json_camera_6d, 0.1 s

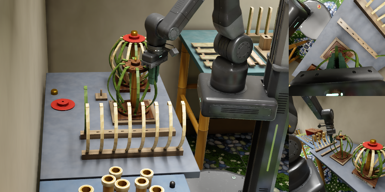R 34 -61 1851, -6 88 46, -59 34 -73, 10. Base. Camera 1742, 5 -88 -46
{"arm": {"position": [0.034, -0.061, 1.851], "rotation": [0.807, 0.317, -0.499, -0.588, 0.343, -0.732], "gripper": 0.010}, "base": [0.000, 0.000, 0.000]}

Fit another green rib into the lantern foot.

{"arm": {"position": [0.033, -0.061, 1.851], "rotation": [0.806, 0.319, -0.499, -0.589, 0.344, -0.732], "gripper": 0.020}, "base": [0.000, 0.000, 0.000]}
